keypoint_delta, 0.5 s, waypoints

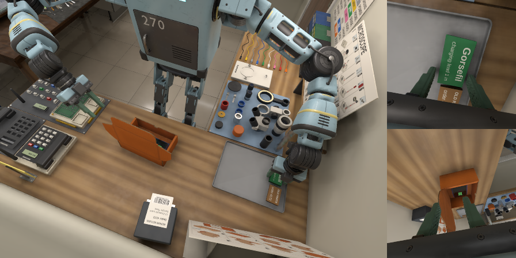R -329 643 476, 57 78 -26, 41 0 91, 43. L 394 785 273, -1 100 0, 91 1 -42, 59. Base. Camera 1612, 6 85 53, 100 -7 0

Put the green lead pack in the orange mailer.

R501499500500500501500500501 L500514500500500500500500500 B500500500
